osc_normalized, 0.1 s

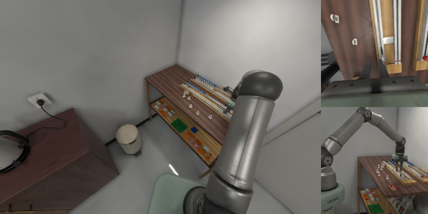R 624 -149 914, 0 0 -100, 77 -64 0, 22. Base. Camera 7 171 1544, 63 18 -75, 27 -96 0

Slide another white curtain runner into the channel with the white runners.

[-0.024, 0.142, -0.043, 0.002, -0.001, -0.024, 0.60, 0.000, 0.000, 0.000]
